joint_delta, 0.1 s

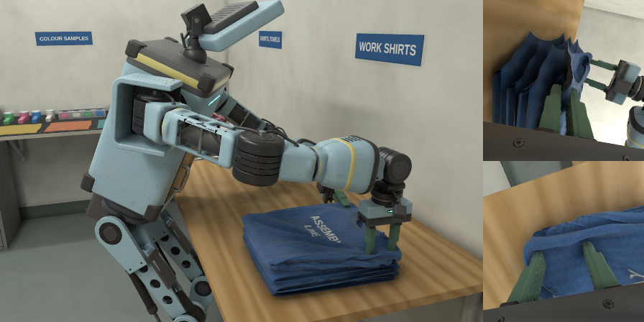R joints 106 38 -90 67 -94 82 -83, 617 -311 84, 1 1 -100, -93 -37 -1, 47. L joints 72 22 -68 88 -103 23 -117, 554 -77 86, 35 -88 -34, 13 -31 94, 8. Torso joints 426. Base. Camera 416 -1240 588, -13 94 -30, 99 14 -1

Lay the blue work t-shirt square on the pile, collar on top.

R499496500494500498497499 L500500500499500500500501
